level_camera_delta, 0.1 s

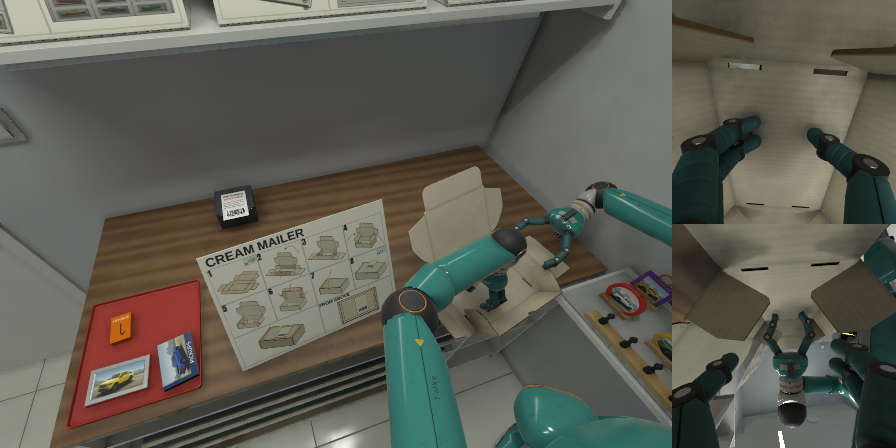R 528 656 486, -80 42 -44, 48 0 -88, 101, tips 0 -60 146, 12 59 146, -12 58 147. L 391 745 397, 10 99 4, -50 2 87, 50, tips 0 34 145, 12 -33 147, -12 -33 146. Base. Camera 1605, 1 76 65, 100 -1 0

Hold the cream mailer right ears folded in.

R502505501488501510511t500491500i500508500m500508500 L500511500502500500504t500501500i500493503m500501500 B500500500
